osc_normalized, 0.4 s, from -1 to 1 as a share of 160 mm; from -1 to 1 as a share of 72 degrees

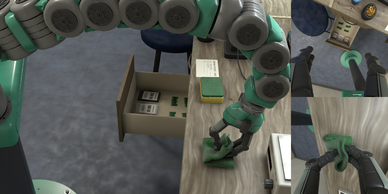R 667 -384 793, -33 10 -94, 90 -26 -34, 5, tips 0 -11 144, 12 11 145, -12 11 145. L 641 344 978, 0 0 -100, 2 -100 0, 126, tips 0 75 145, 12 -74 147, -12 -74 147. Camera 364 -1091 1553, 12 77 -62, 99 -16 -2

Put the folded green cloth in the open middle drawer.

[0.000, 0.000, 0.000, 0.000, 0.000, 0.000, 0.67, 0.000, -0.019, 0.002, 0.000, 0.019, 0.002, 0.000, 0.017, 0.003, 0.000, 0.000, 0.000, 0.000, 0.000, 0.000, -1.00, 0.000, 0.000, 0.000, 0.000, 0.000, 0.000, 0.000, 0.000, 0.000]
